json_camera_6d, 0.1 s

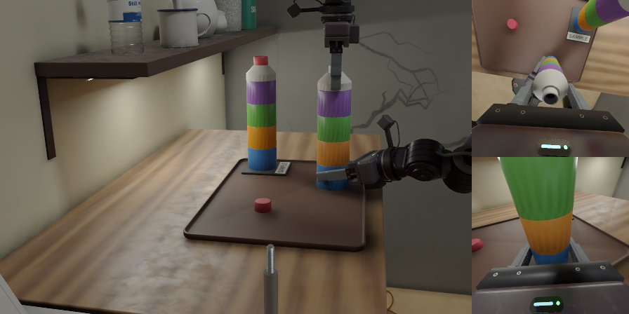R 208 32 1151, -76 12 64, 60 -24 76, 68. L 206 -158 1092, 3 96 28, 16 -28 95, 68. Base. Camera 393, -3 -96 -28
{"right": {"position": [0.208, 0.032, 1.151], "rotation": [-0.249, -0.962, -0.110, 0.598, -0.242, 0.764], "gripper": 0.068}, "left": {"position": [0.206, -0.158, 1.092], "rotation": [-0.987, -0.016, 0.158, 0.156, -0.281, 0.947], "gripper": 0.068}, "base": [0.000, 0.000, 0.000]}

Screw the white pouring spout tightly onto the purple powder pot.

{"right": {"position": [0.208, 0.032, 1.150], "rotation": [-0.249, -0.962, -0.111, 0.596, -0.243, 0.765], "gripper": 0.059}, "left": {"position": [0.206, -0.157, 1.092], "rotation": [-0.987, -0.015, 0.158, 0.156, -0.281, 0.947], "gripper": 0.078}, "base": [0.000, 0.000, 0.000]}
